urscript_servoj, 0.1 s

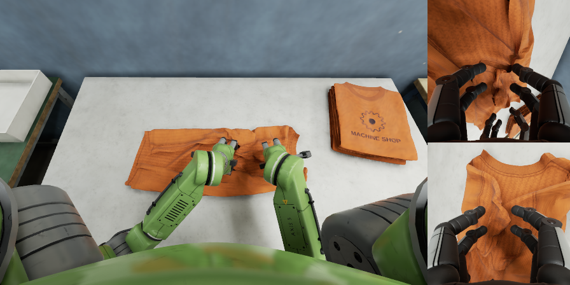R joints -14 -55 45 123 129 103 -36, 363 -211 80, 50 -21 -84, -85 -30 -43, 40, tips 19 -28 146, 18 28 146, -18 28 146, -18 -28 146. L joints -47 -30 33 116 137 104 -3, 371 -53 76, 49 -28 -83, 82 -17 55, 39, tips 19 28 147, 18 -28 147, -18 -28 147, -18 28 146. Torso joints 690. Base. Head 0 63. Camera 94 0 717, 45 0 -89, 0 -100 0
servoj([-0.2442, -0.9637, 0.7840, 2.1433, 2.2455, 1.8061, -0.6320]) # right
rq_move(175) # right
set_thumb([0.019, -0.028, 0.146]) # right
set_index([0.018, 0.028, 0.146]) # right
set_middle([-0.018, 0.028, 0.146]) # right
set_ring([-0.018, -0.028, 0.146]) # right
servoj([-0.8249, -0.5168, 0.5745, 2.0273, 2.3948, 1.8233, -0.0450]) # left
rq_move(176) # left
set_thumb([0.019, 0.028, 0.147]) # left
set_index([0.018, -0.028, 0.147]) # left
set_middle([-0.018, -0.028, 0.147]) # left
set_ring([-0.018, 0.028, 0.146]) # left
set_torso([0.690])
set_base([0.000, 0.000, 0.0000])
set_head([-0.0007, 1.1007])

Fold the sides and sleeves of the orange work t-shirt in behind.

servoj([-0.1580, -0.9583, 0.8764, 2.1257, 2.2628, 1.9572, -0.7170]) # right
set_index([0.018, 0.027, 0.146]) # right
servoj([-0.7807, -0.5126, 0.6461, 2.0157, 2.3566, 1.9899, -0.1029]) # left
rq_move(175) # left
set_base([0.000, 0.000, -0.0001])
